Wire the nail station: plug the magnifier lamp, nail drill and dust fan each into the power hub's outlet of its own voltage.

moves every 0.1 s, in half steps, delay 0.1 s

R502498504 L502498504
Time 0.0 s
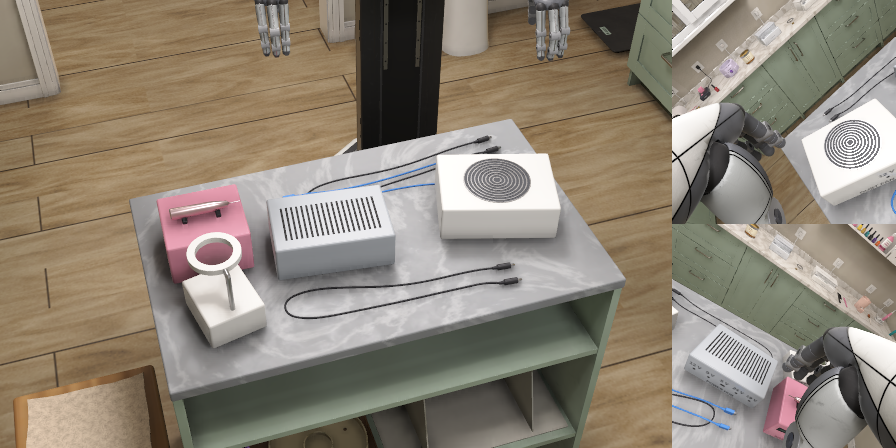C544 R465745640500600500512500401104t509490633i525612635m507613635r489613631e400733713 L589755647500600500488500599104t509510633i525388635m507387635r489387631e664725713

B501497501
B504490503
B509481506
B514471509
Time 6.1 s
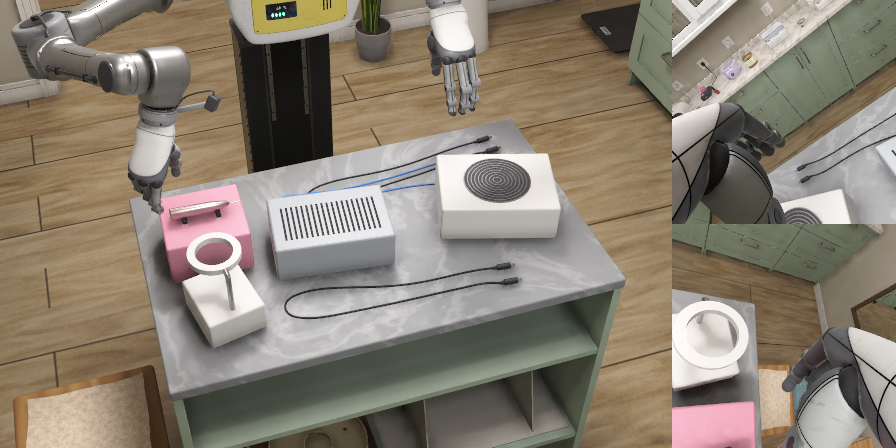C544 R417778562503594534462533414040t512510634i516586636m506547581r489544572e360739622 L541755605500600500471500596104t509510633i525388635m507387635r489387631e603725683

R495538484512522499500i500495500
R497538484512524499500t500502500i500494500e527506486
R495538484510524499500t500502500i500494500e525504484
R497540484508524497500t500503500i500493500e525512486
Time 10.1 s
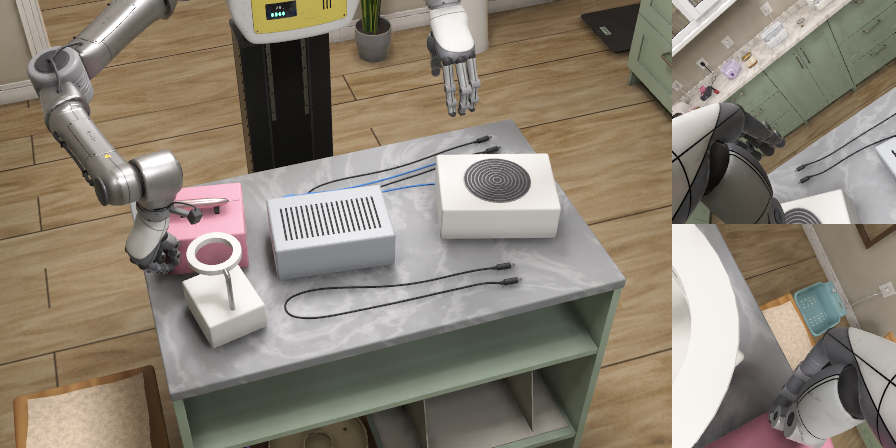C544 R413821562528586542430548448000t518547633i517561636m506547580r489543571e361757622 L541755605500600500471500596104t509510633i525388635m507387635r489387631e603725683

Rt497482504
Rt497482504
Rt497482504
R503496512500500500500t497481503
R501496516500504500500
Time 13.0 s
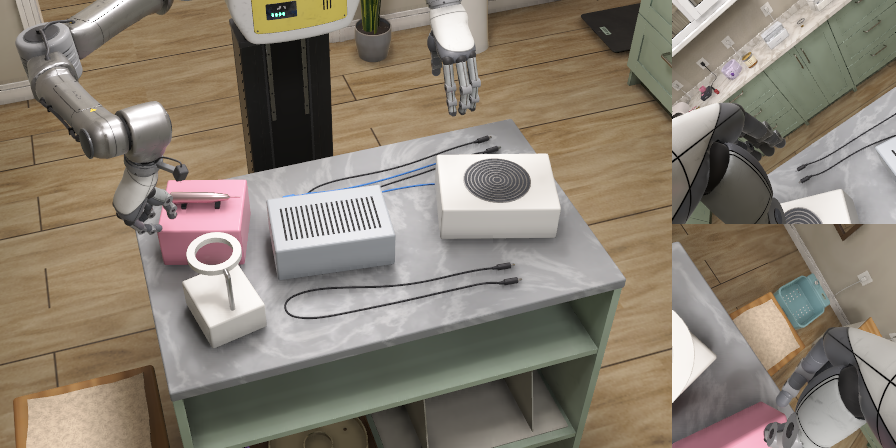C544 R412797564531586540424548455008t516533635i517567635m506547580r489544571e359744623 L541755605500600500471500596104t509510633i525388635m507387635r489387631e603725683

hold
Li499500500m500503500
Li497500500m499521497r499514501
Li494500500m499551481r499542493
Li493500500m500559455r500565465
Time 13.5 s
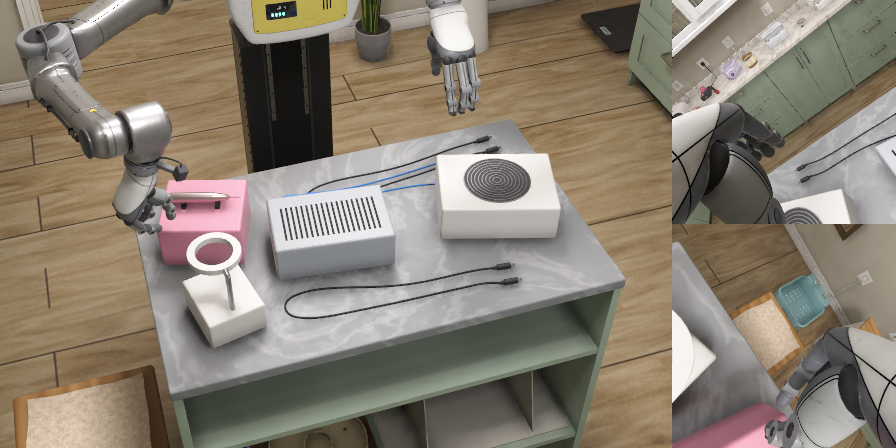C544 R412796564531586540424548455007t516534634i517567635m506547580r489544571e359744623 L541755605500600500471500596099t509510633i523387635m506402634r488396632e603725683

Lm501540451r501551445
Lm501514466r502525454
Lm501501488
Lm500500496r501501493
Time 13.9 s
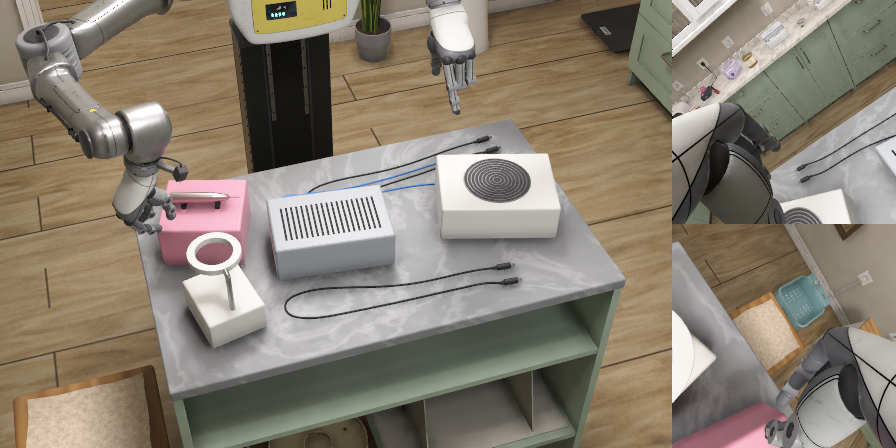C544 R412796564531586540424548455007t516534634i517567635m506547580r489544571e359744623 L541754605500600500471500596073t509510633i517389635m506453584r489456581e603725683

Lt500497501i499501500r500500494
R502486504 L498498506t501494501i499504501m500501499
R502470506500502500500e508482495 L497496510t501491500i499507500
R509448513496508500500e504462498 L499494510t502490500i500508500
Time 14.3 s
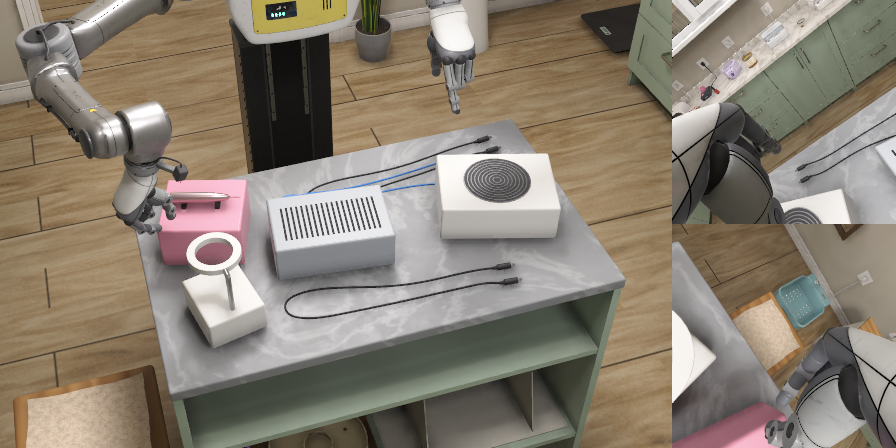C544 R412796564531586540424548455007t516534634i517567635m506547580r489544571e359744623 L541755605500600500471500596068t509507634i516393636m507453580r489457572e603725683

R518432523494516502500e500442504 L501496508t501490500i500507499
R531438534490526505500e506436502 Lt501490500i500507499
R537464541489534507500e506454502 Lt502490500i500509500
R540486543489536507500e512476495 Lt502490500i500510500
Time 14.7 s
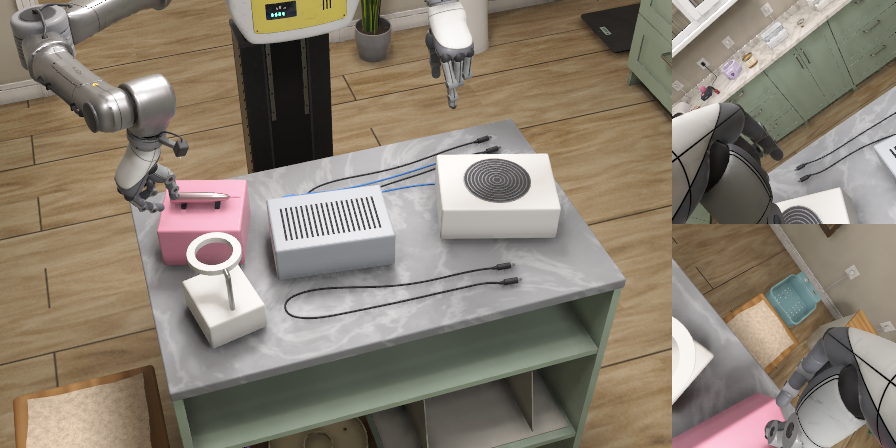C544 R415785568534588532419545462007t516534634i517567635m506547580r489544571e358733624 L540754606500600500471500596050t511495634i516403635m507453580r489457571e603725684

R540494543491536509500e515478493 Lt502490500i500511500
R542496545491536509500e519480490 Lt502490500i500511500
R542496545491536509500e527472488 Lt501491500i500511500
R544498545491536511500e535466485 Lt501493500i500511500
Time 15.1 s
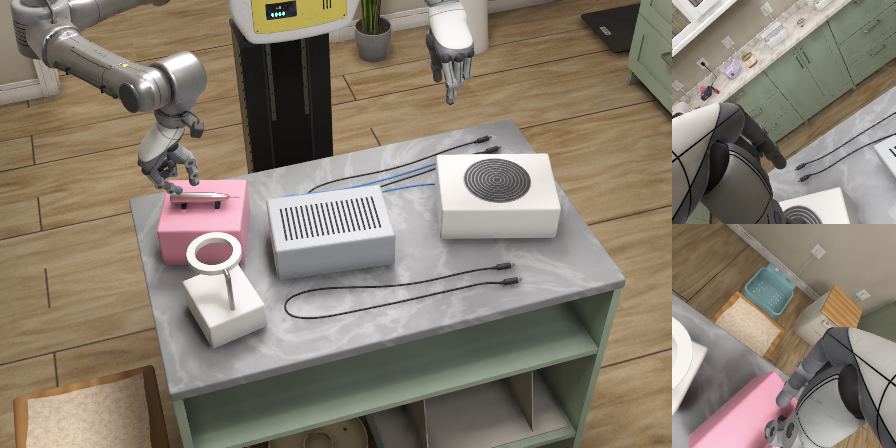C544 R423783576535592516409537481007t516534634i517567635m506547580r489544571e360727624 L541754606500600500471500596031t513482634i516416635m507453580r489457571e603725684

R544496545493536511500e541466483 Lt501493500i500511500
R544496545493536511500e547470480 Lt501492500i500506500
R542498543495536512500e553466480 Lt501491500i500506500
R542498543495536512500e560466479 Lt500497499i501506498
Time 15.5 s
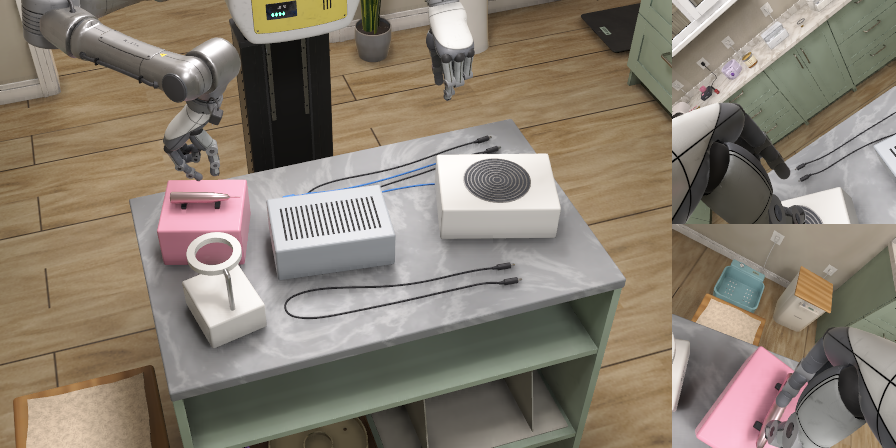C544 R432783584530595501405530503007t516534634i517567635m506547580r489544571e366720621 L541754606500600500471500596016t515473634i516429636m507453580r489457571e603725684

R544498543495536512500e561466481 Lt500501500i500501500
R544498545497536514500e567470480 Lt500499500i500501500
R544496543497536514500e571474480
R544498543497536514500e571472484 Lt501496500
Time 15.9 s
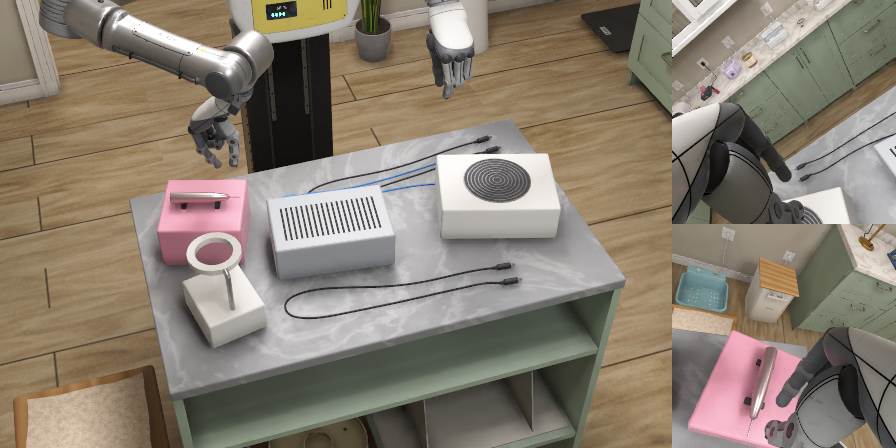C544 R441783593518598490407520530007t516534634i517567635m506547580r489544571e381711617 L541754606500600500471500596011t515469634i517432635m507453580r489457571e603725684

R544498543499536512500e569482484 Lt501488497i502513496m500500498r500500499
R543498541501536512500e567496482 Lt500501500i499500500m500500499
R543498541501536514500e567498484 Lt499500500i499500500m500499500r500500501
R543500541501536514500e571486490 L498498502t500494499i501505499m500500499r500500499
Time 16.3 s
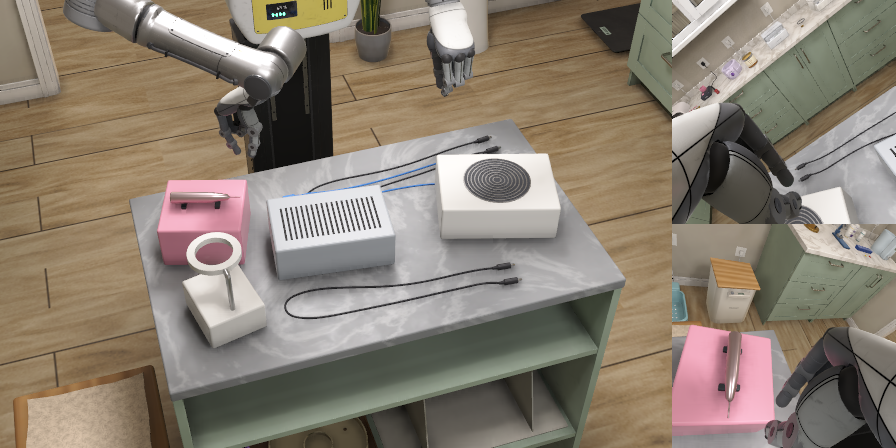C544 R448783600507599485415513550007t516534634i517567635m506547580r489544571e391708615 L541754606500600500471500596000t517462633i518439633m507453579r489457570e603725684

R543498541501536514500e568490492 Lt500501501i500497501m500500501r500500501
R543498539503536514500e559502491
R541500539503536512500
R541500537505536512500
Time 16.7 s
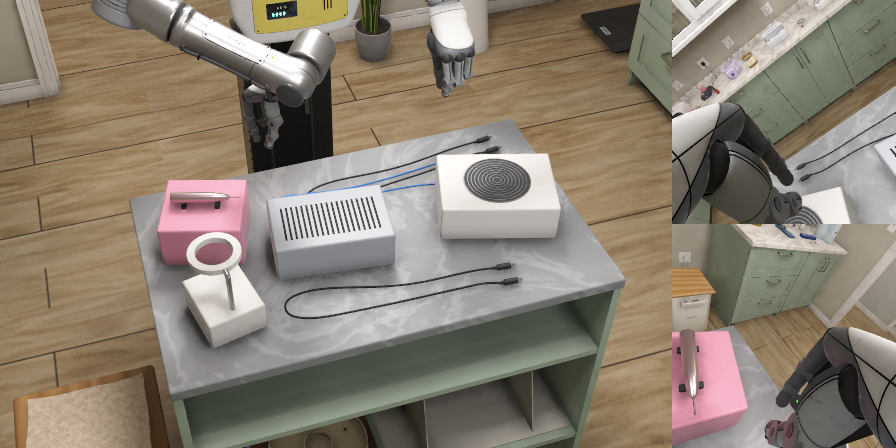C544 R458783608490599487432503573007t516534634i517567635m506547580r489544571e407707613 L541754606500600500471500596005t516465634i517434635m507453580r489457571e603725684

R541500539505536512500
R541502539507536511500
R539506539507536511500
R537532533507534511500
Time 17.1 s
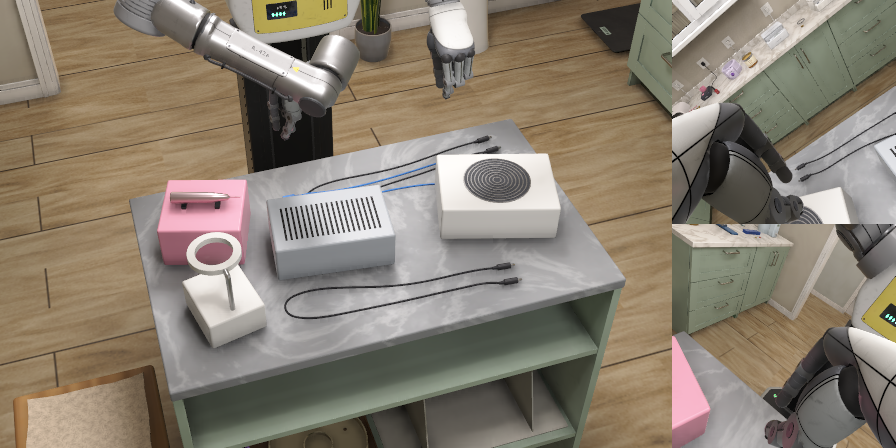C544 R465783615480598493450496587007t516534634i517567635m506547580r489544571e413709612 L541754606500600500471500596006t516466634i517433636m507453580r489457571e603725684

R531564530507528509500
R520594520504518504500
R509608509502508500500e525564488
R500608504e523564490
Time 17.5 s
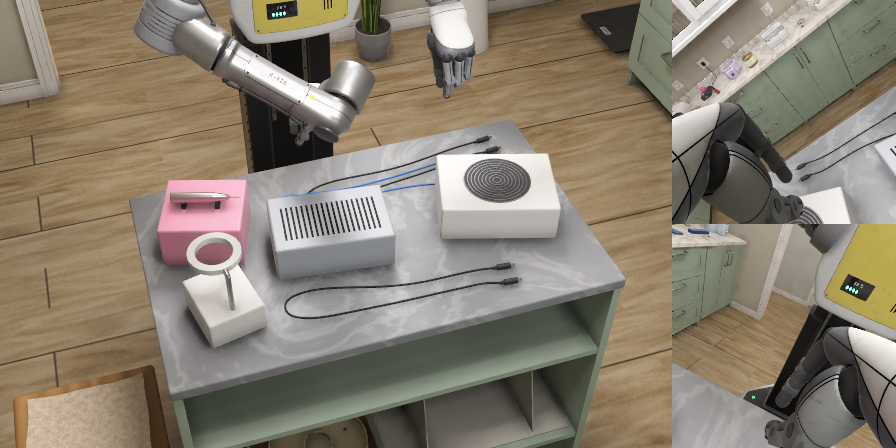C544 R472794621472596501469489594007t516534634i517567635m506547580r489544571e420719609 L541754606500600500471500596006t516466634i517433636m507453580r489457571e603725684

R498602502
R498582502
R498558502
R498530500
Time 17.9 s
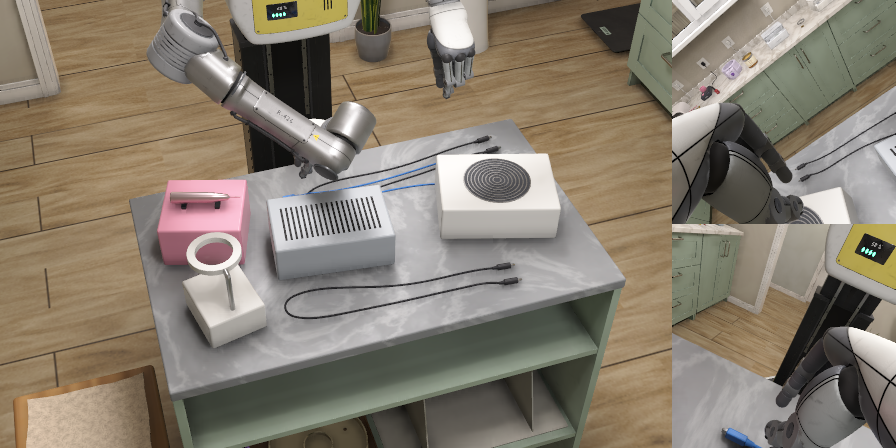C544 R472817622472596502470489595007t516534634i517567635m506547580r489544571e425733607 L541754606500600500471500596006t516466634i517433636m507453580r489457571e603725684

R496510502
hold
hold
hold
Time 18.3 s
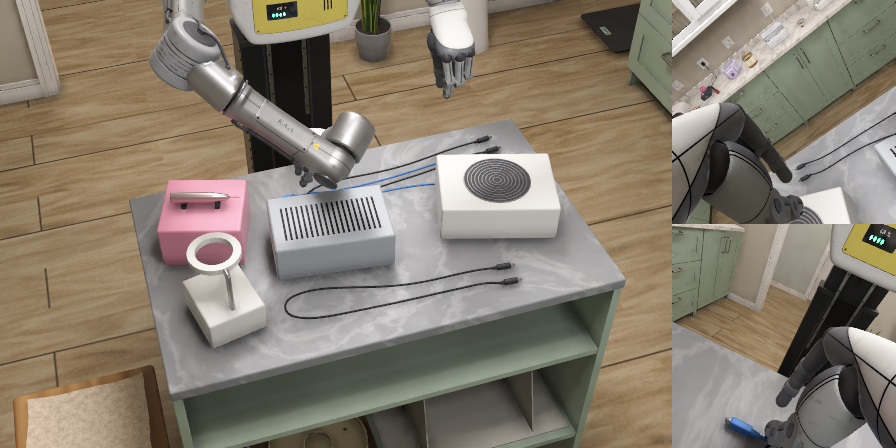C544 R472819622473596502469489595007t516534634i517567635m506547580r489544571e425733607 L541754606500600500471500596006t516466634i517433636m507453580r489457571e603725684

hold
hold
R496500500 L496496502
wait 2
L496498502
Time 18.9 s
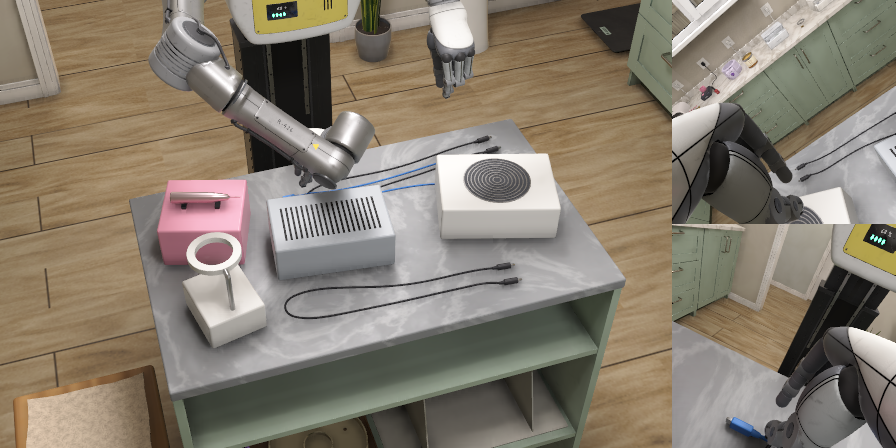C544 R472819621473596502469489595007t516534634i517567635m506547580r489544571e425734607 L541754606500600500471500596006t516466634i517433636m507453580r489457571e603725684

hold
R496502500
R490510497500502500500
R482520495
R477530494498502500500
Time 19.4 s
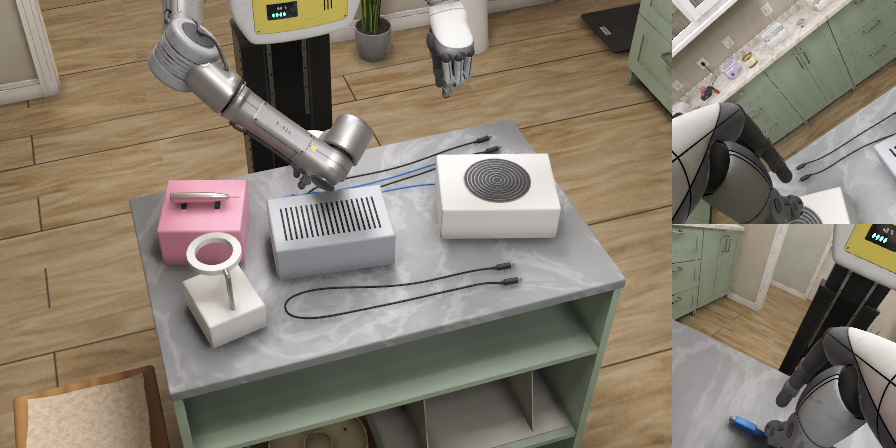C544 R471821621473596502470489595007t516534634i517567635m506547580r489544571e424734607 L541754606500600500471500596006t516466634i517433636m507453580r489457571e603725683

R477536494
R484530495
R490524499
R492518501
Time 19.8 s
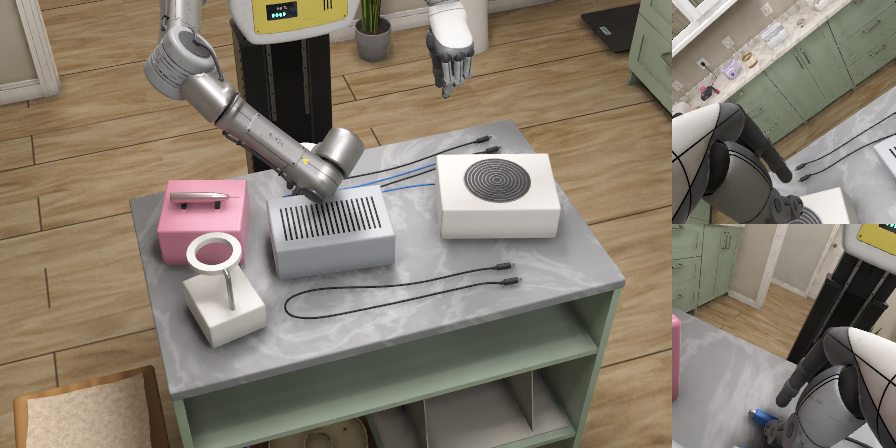C544 R467828619473596502471490595007t516534634i517567635m506547580r489544571e422739607 L541754606500600500471500596006t516466634i517433636m507453580r489457571e603725683

R494516500
hold
L498498502
R496504502
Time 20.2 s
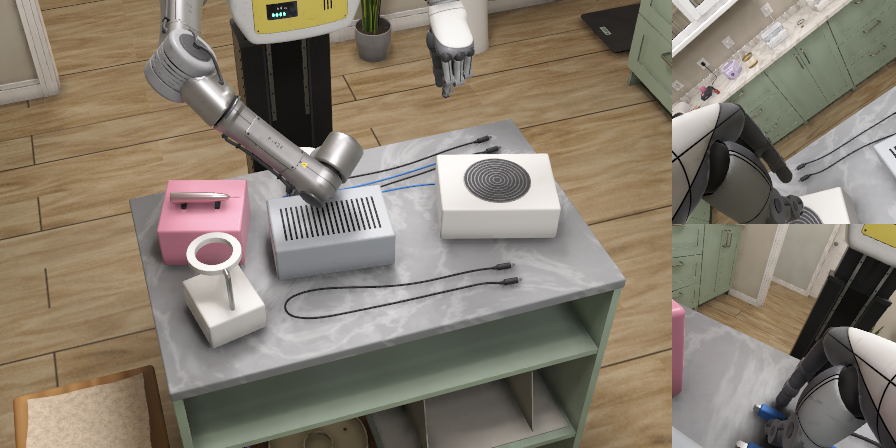C544 R467830619473596501471491595006t516535634i517567635m506547580r489544571e422740607 L541754606500600500471500596006t516466634i517433636m507453580r489457571e603725684

Rt500498501
Rt500499501i500498500
Rt500502501i500495500
Rt500503501
Rt501504500i501495500
Rt501505500i501495500
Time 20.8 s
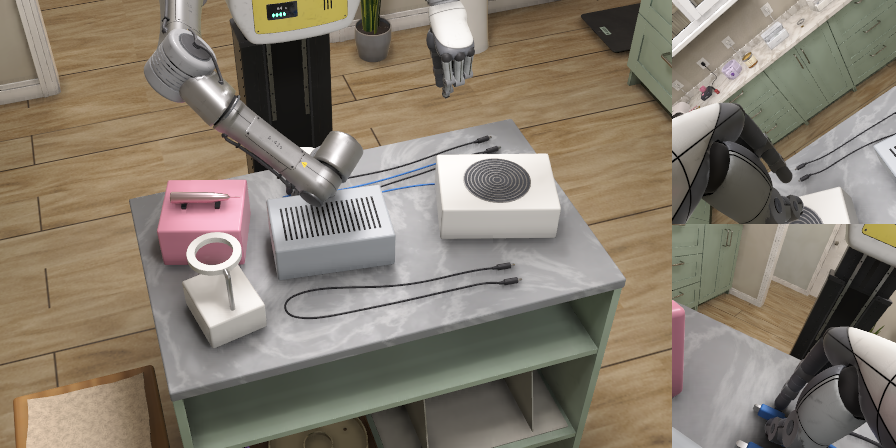C544 R467830619473596501471491595002t516537635i517562636m506547580r489544571e422739607 L541754606500600500471500596006t516466634i517433636m507453580r489457571e603725684

Rt501506500i501495500
Rt500503500i500497500
Rt501510496i501490496
Rt503523491i504478490m500500497r500500497
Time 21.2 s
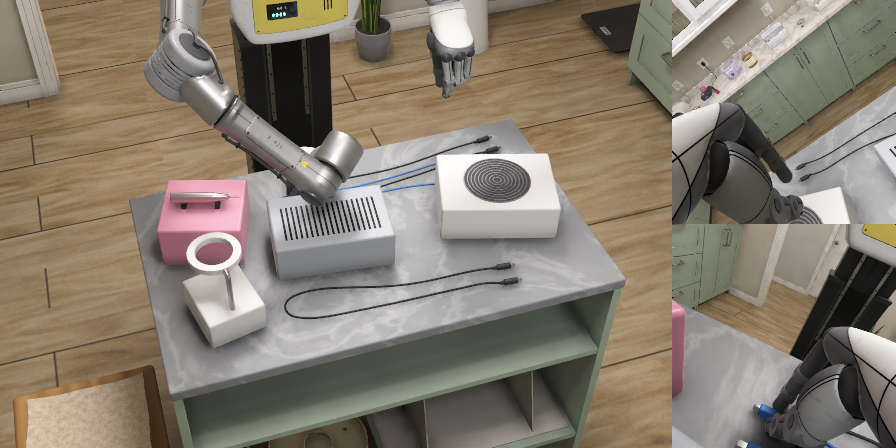C544 R467829619473596501471491595000t516538635i517560636m506547580r489544571e422739607 L541754606500600500471500596006t516466634i517433636m507453580r489457571e603725684

Rt504534484i506469483
Rt504534484i506470483m500500497r500500497
Rt504534484i506469483m500500497r500500497
Rt504533484m500500497r500500497
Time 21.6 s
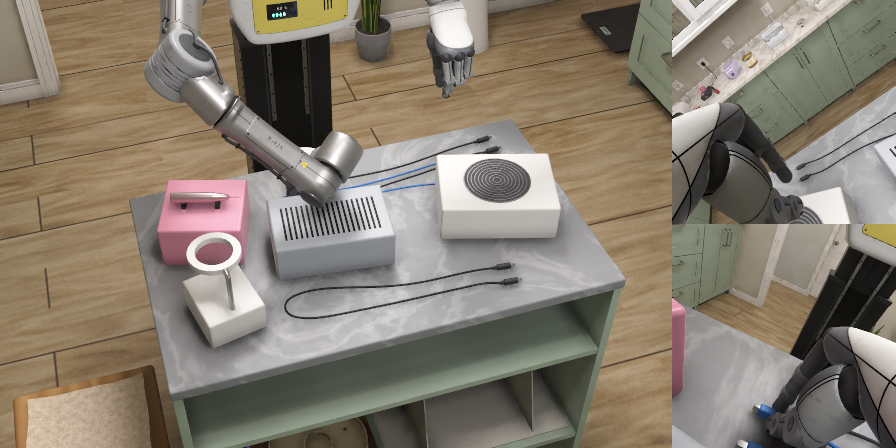C544 R467830619473596501471491595000t517540634i518557635m506547577r489544568e422740607 L541754606500600500471500596006t516466634i517433636m507453580r489457571e603725684

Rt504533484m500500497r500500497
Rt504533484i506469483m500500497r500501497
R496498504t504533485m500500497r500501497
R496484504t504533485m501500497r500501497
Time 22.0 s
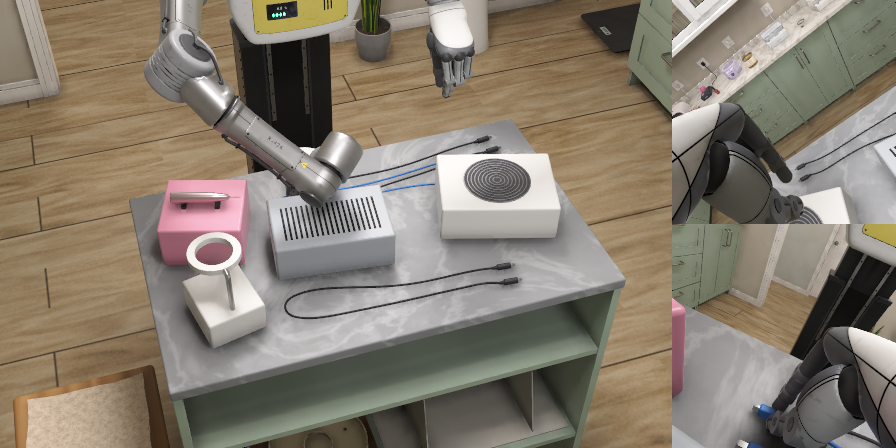C544 R467830619473596501471491595000t517540634i518558635m506548573r489544564e422740607 L541754606500600500471500596006t516466634i517433636m507453580r489457571e603725684

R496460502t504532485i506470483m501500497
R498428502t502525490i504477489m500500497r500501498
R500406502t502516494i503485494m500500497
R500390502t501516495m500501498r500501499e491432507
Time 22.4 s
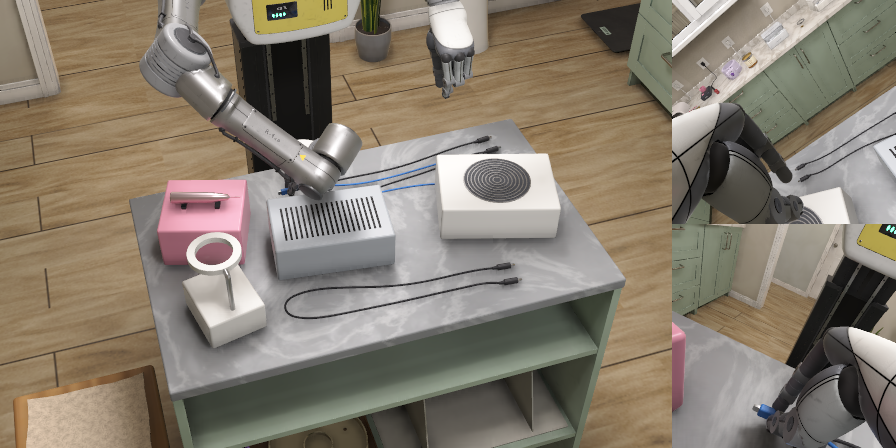C544 R466820619473596501470490595000t517540634i519558635m507548569r489545561e419731607 L541754606500600500471500596006t516466634i517433636m507453580r489457571e603725684

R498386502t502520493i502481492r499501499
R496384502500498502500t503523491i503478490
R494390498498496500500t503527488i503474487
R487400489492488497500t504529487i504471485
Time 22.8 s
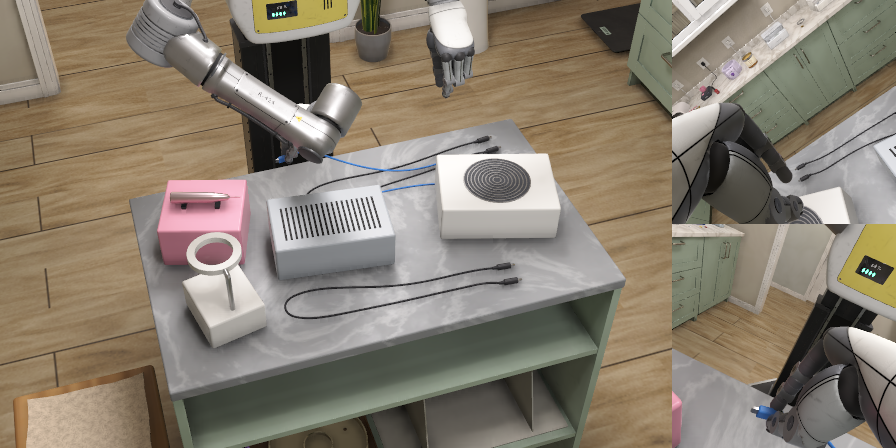C544 R466800619473596501470491595000t517540634i520558636m507549567r489546560e416720609 L541754606500600500471500596006t516466634i517433636m507453580r489457571e603725684

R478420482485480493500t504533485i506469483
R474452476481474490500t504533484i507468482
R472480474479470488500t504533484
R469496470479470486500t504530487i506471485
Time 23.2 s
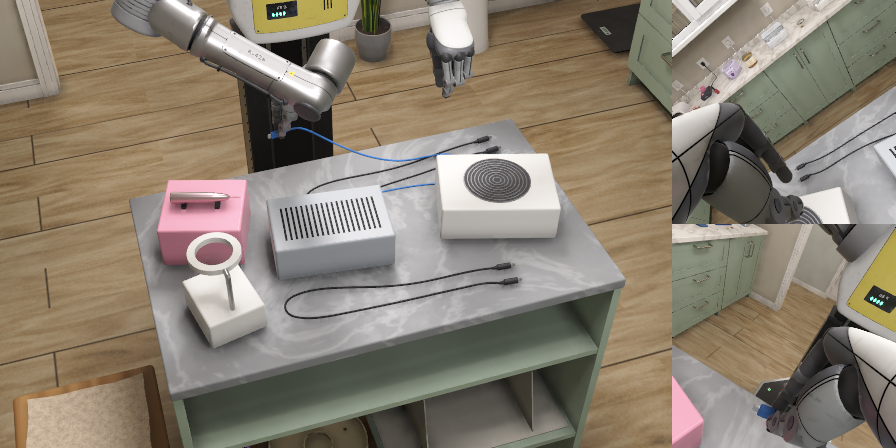C544 R463783614480597486456504590000t517541634i518558635m507549567r488546560e408706613 L541754606500600500471500596006t516466634i517433636m507453580r489457571e603725684

R467500471479470486500t504532485i507469483
R467498471481470484500t504533484e457478514
R470498472480470482500t504533484
R470498472482470481500t504533484
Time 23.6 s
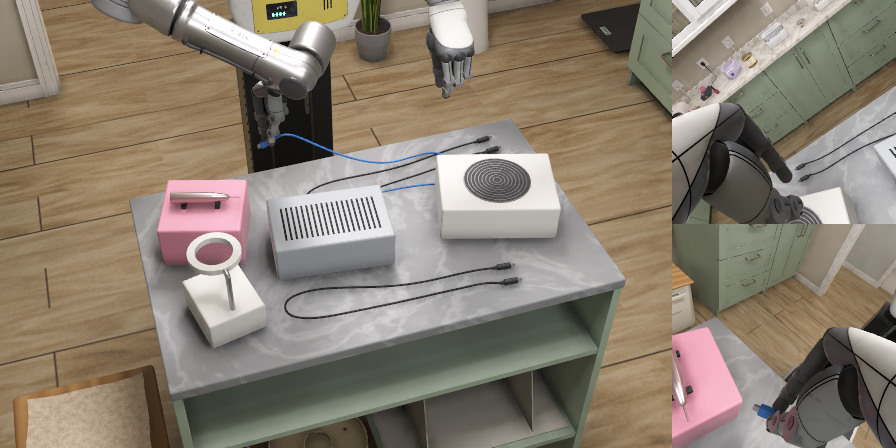C544 R458783608494596471441519578000t517540634i518558635m507549567r488546560e401703615 L541754606500600500471500596006t516466634i517433636m507453580r489457571e603725684

R468498473482470481500t504532484i507468482
R467498471482472481500t504532484
R467500469484472479500t504532484
R467500469486470479500t504532485
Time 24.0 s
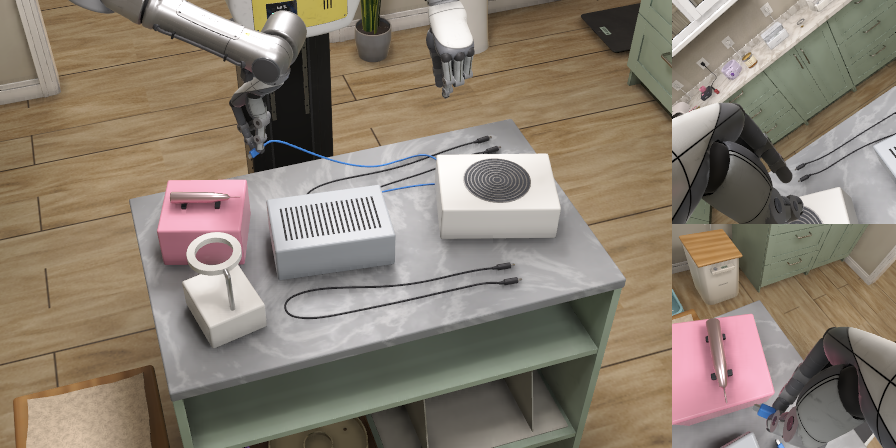C544 R452783601514591460430537561000t517541634i518558635m507549567r488546560e388701619 L541754606500600500471500596006t516466634i517433636m507453580r489457571e603725684

R467500469486470477500t503529487i506471485 L496500500
R467500469488470477500t504532485i507469483 L485506491498506498500
R467500469488470477500t504532485 L470514480494512498500
R467500467490470477500t504532485 L451526462492518499500
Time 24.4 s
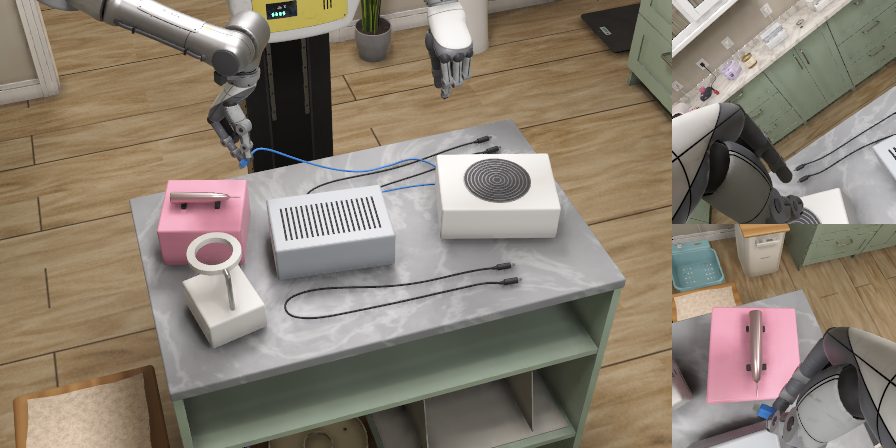C544 R447783594537583458426554541000t517541634i518558635m507549567r488546560e372703624 L539754605500600500472500596007t516466634i517433636m507453580r489457571e602725683

R467500467490472475500t503530486i506470484 L434536449490524499500
R467502467492472475500t504532485i507468483 L425542442488530497500
R469502466492470475500t504532485 L421544440486532499500
R469500466494470474500t504532485 L421546438484532501500
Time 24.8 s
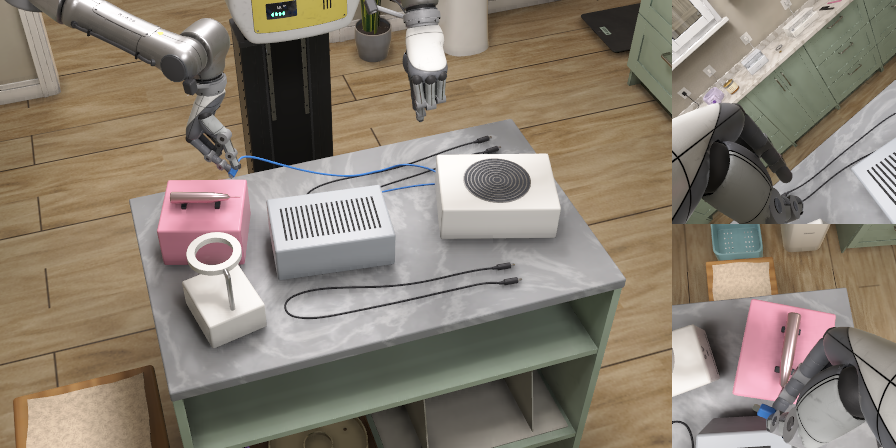C544 R441784586561570464431570519000t517541634i518558635m507549567r488546560e353710635 L525762594501600493491508599007t516466634i517433636m507453580r489457571e594734671

R471500466496470474500t504532485i507468482 L421546438484532501500e458546455
R471500464496470472500t504532485 L423546438484532501500
R471502464498470472500t504532485 L423544438484532503500
R471502462500472472500t504532485 L423544438484532505500
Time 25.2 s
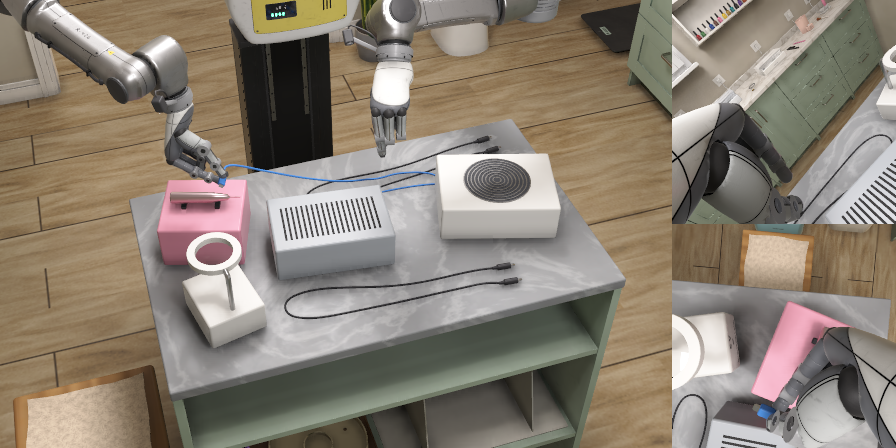C544 R436784580577559475441580505000t517541634i518558635m507549567r488546560e345714640 L511770582499599484510516598007t516466634i517433636m507453580r489457571e588740664

R473502462500472472500t504532484 L423546438484530505500
R473500462500472472500t504532485 L425546438482530505500
R473502464502470472500t504532485e499534490 L425546438484532505500e443544469
R475502464504470472500t503532485 L425544438485532507500e441536469
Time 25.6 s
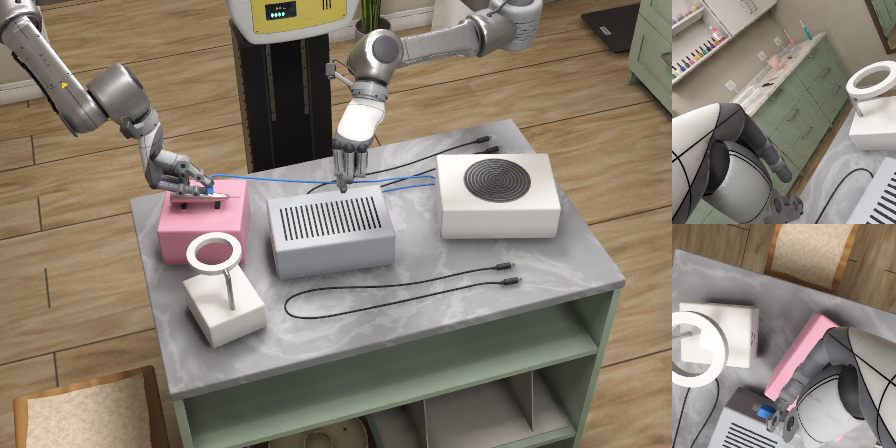C544 R430784573590543493457590495000t517541634i518558635m507549567r488546560e340721643 L494780568492597476531525592007t516466634i517433636m507453580r489457571e577751656

R475508464504470474500t503532485 L425542436485532509500
R475524464504472474500t503532485 L425544436485532509500
R479548466506474475500t503532485 L425546438487530509500
R486580477505482484500t503532485 L427552440487528509500
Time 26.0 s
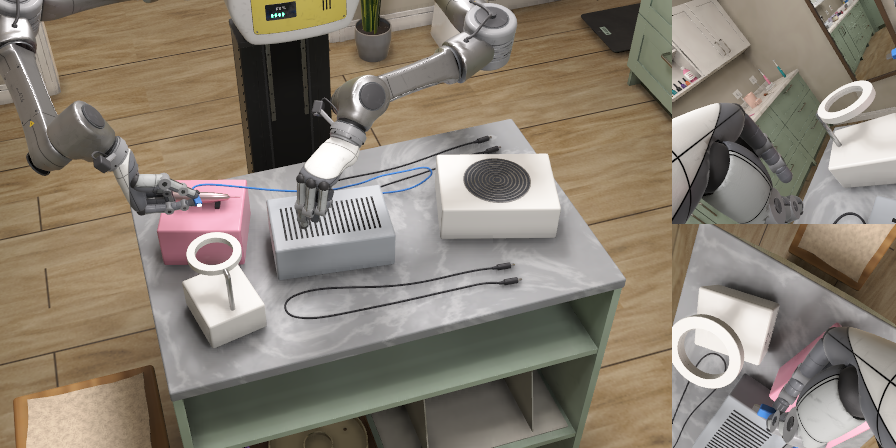C544 R424787565596523516478597491000t517540634i518558635m507549567r488546560e344733636 L475790553481594470551535578007t516466634i517433636m507453580r489457571e560758649

R495602490501490492500t503532485 L433558441489526509500
R500610500500496496500t503532485 L442570449491520507500
R500608504t503532485e522560478 L452574458493514507500
R500598504t503532485 L467568471
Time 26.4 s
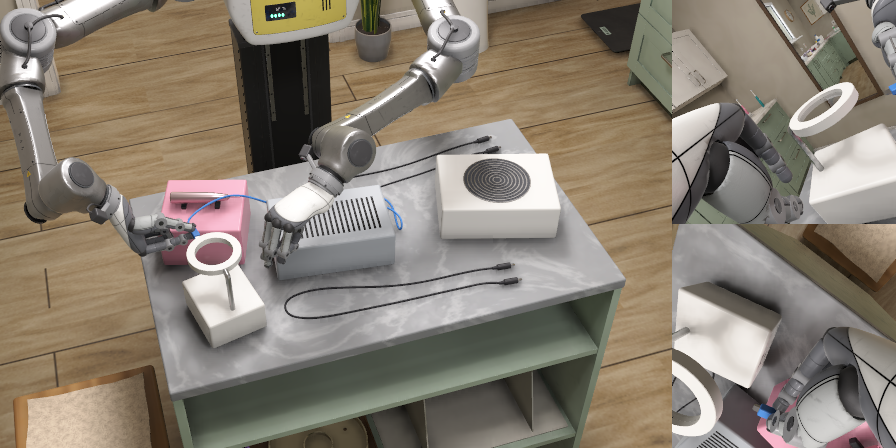C544 R423807562596516524485599491000t517540634i518558635m507549567r488546560e348747631 L461804541471591469562542566007t516466634i517433636m507453580r489457571e541759643

R502580504t503532485 L482552479
R502558504t503529487i506471485 L491536491
R502534504t502526489i505474487 L496520498e462510497
R502514502t502527488i505473486 L498506504
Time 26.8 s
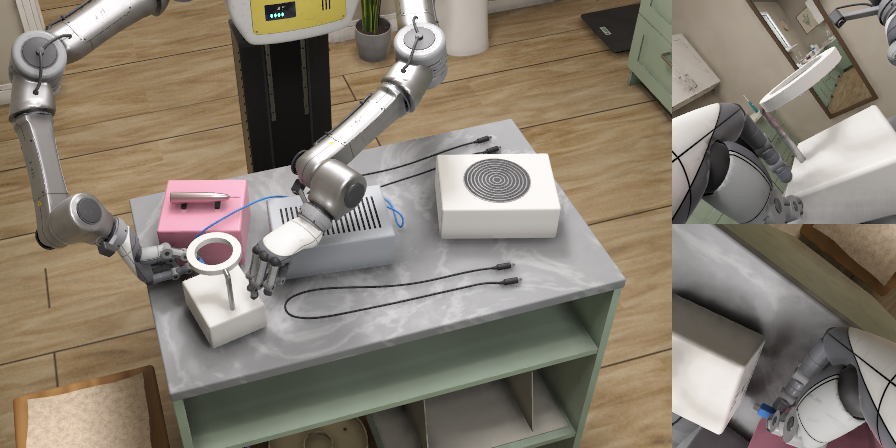C544 R423822562596516524485599491000t517541634i518558635m507549567r488546560e350753630 L457814536469590469563544565007t516466634i517433636m507453580r489457571e532761643

Rt501519493i504480491
Rt500515495i502484494 L501498508
Rt500515495
Rt500515495
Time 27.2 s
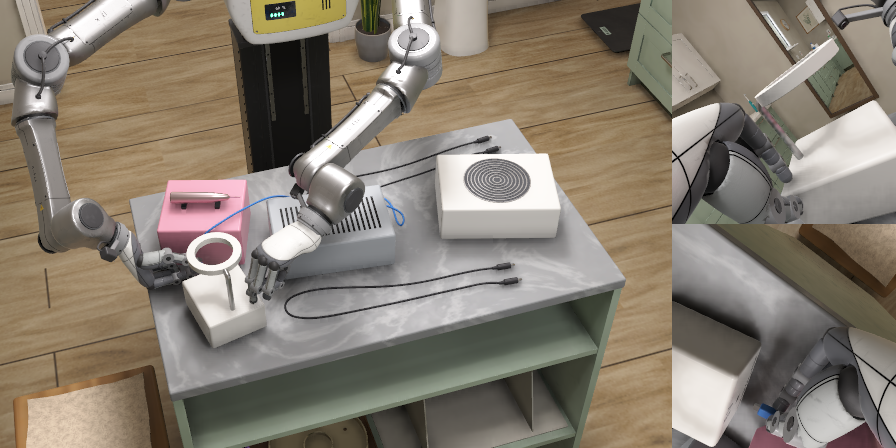C544 R423824562596517523485598491000t517540634i517558636m507549567r488546560e350754630 L457816536469590469562544565007t516466634i517433636m507453580r489457571e530761642

Rt500516494
Rt501516494
R502496504t500516494
R504496506t500516494
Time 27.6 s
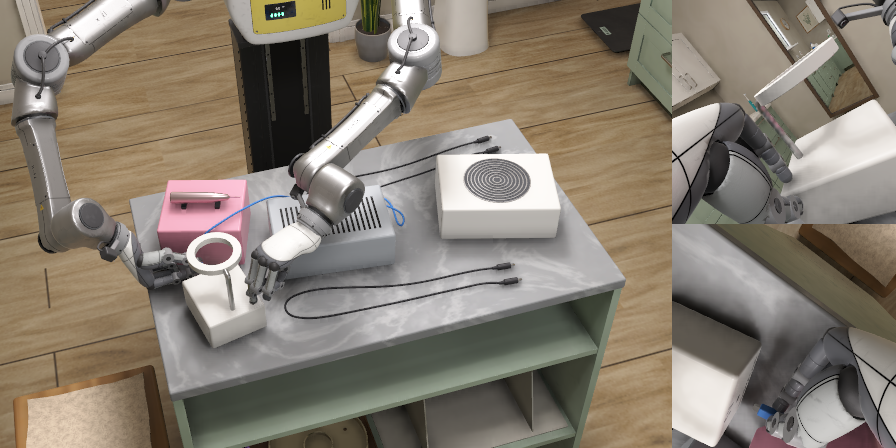C544 R423824562596517523485598491000t517540634i517558636m507549567r488546560e350754630 L457816536469590469562544565007t516466634i517433636m507453580r489457571e530761642

Rt500516495
R502496504t500516495i503484493
Rt500516495
Rt500516494
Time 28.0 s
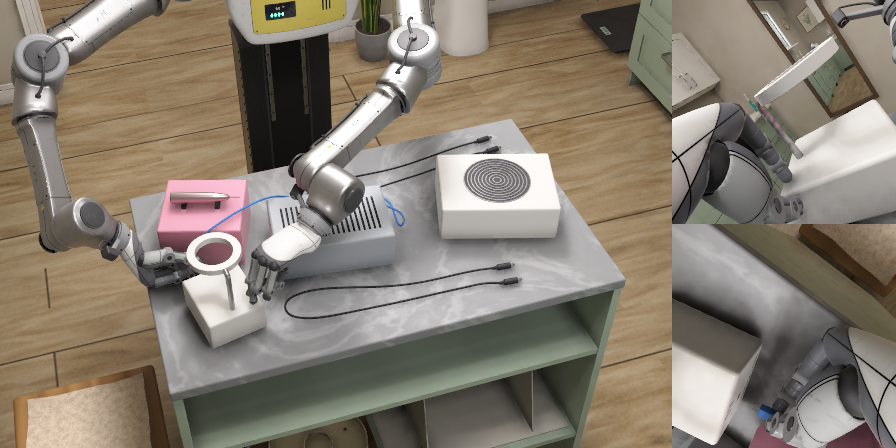C544 R423824562596517523485598491000t517539634i518558636m507549567r488546560e350754630 L457816536469590469562544565007t516466634i517433636m507453580r489457571e530761642

Rt500516495
Rt500516495
Rt500516495
R502498500502500500500t500516494 L503498510
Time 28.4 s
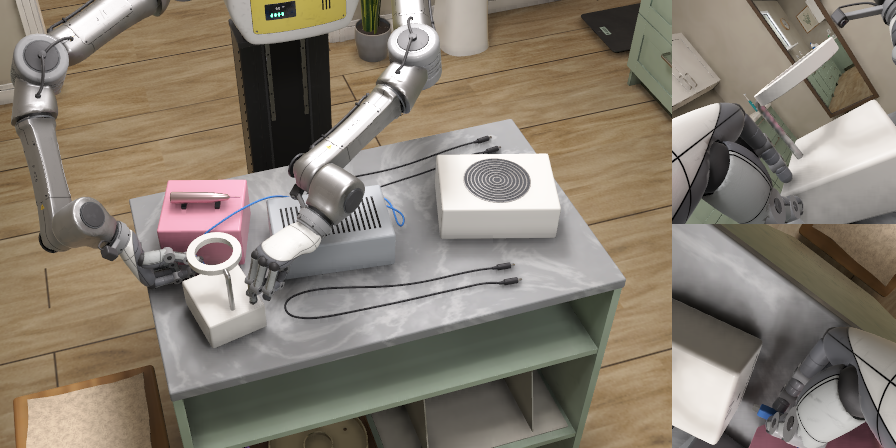C544 R423824562596517523485598491000t517539635i518558635m507549567r488546560e350754630 L457816536469590469562544565007t516466634i517433636m507453580r489457571e530761642

R506500496504500500500t500516494 L501502510
R509502491508500497500t500516494 L501504508
R511502489510500497500t500516495 L501506508
R507502491508502497500t500516495 Li499500500
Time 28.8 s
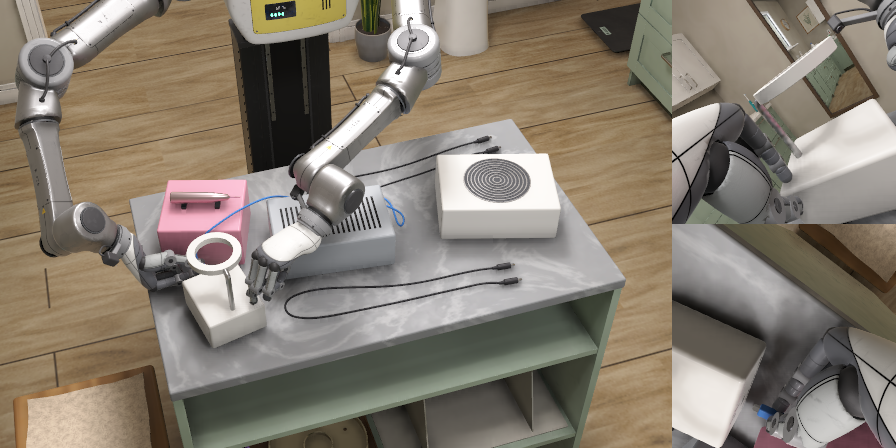C544 R424824560596514524486599496000t517539634i518558635m507549567r488546560e354756627 L457816536469590468562544565007t516466634i517433636m507453580r489457571e530762643

R507500493506500498500t500516495
Rt500516494i503485494
Rt500516494 L501504508500500498500
Rt500516494
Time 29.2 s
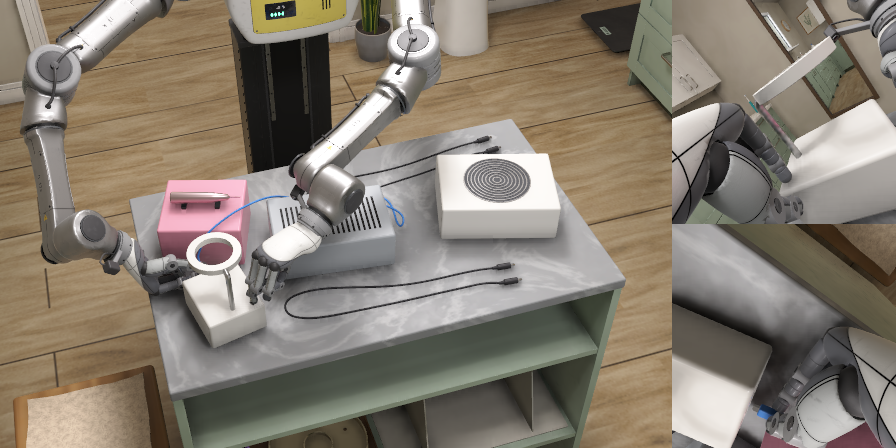C544 R425825559596512525488599499000t517539634i519558636m507549567r488546560e356758626 L457816536469589468562545564007t516466634i516432636m507453580r489457571e530762643

R500498502t500516495
Rt500516495
Rt500516495
Rt500516495
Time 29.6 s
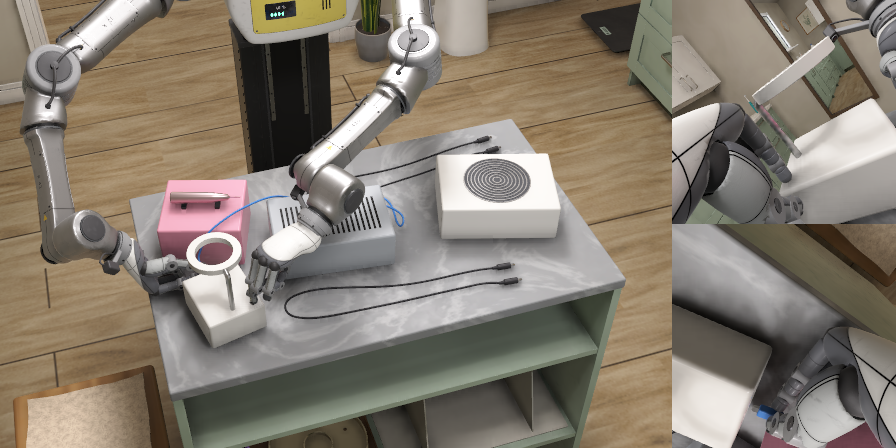C544 R425825559596512524488599499000t517540634i519558636m507549567r488546560e356758626 L457816536469589468563545564007t516466634i516432636m507453580r489457571e530762643

R500500500t500516495
Rt501516495
Rt501516494
Rt501516494
Rt501516494
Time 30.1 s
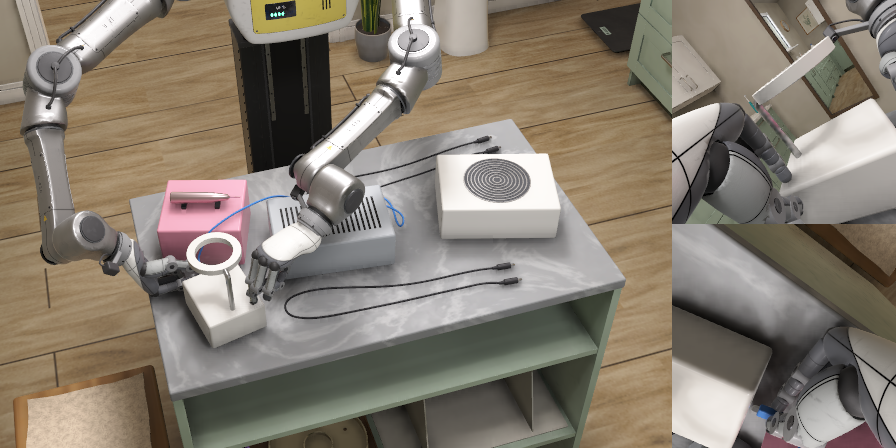C544 R425825559596512525488599499000t517540634i519558636m507549567r488546560e356758626 L457816536469590468563545564007t516466634i516432636m507453580r489457571e530762643

Rt501516495 L500506506
R502498502502500500500t501516495 L500508506
R502498502504500500500t501516495 L503510508
R502498502504500500500t501516494 Li500501500
